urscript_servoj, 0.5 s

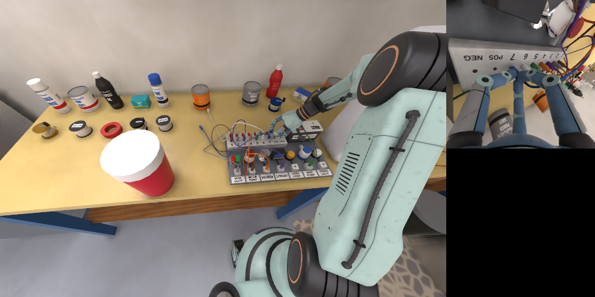R joints 24 33 99 -138 -61 54, 495 -72 89, 11 56 -82, 23 79 57, 6, tips 0 -17 148, 8 -2 142, -7 -1 141. Torso joints 317. Base. Head -5 55. Camera 41 204 639, 57 -5 -82, -9 -100 0
servoj([0.4241, 0.5819, 1.7330, -2.4092, -1.0587, 0.9471])
rq_move(245)
set_thumb([0.000, -0.017, 0.148])
set_index([0.008, -0.002, 0.142])
set_middle([-0.007, -0.001, 0.141])
set_torso([0.317])
set_base([0.000, 0.000, 0.0000])
set_head([-0.0856, 0.9583])

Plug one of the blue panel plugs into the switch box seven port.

servoj([0.4231, 0.5867, 1.7345, -2.4085, -1.0560, 0.9450])
rq_move(248)
set_thumb([0.000, -0.011, 0.143])
set_index([-0.008, -0.005, 0.133])
set_middle([0.009, -0.005, 0.132])
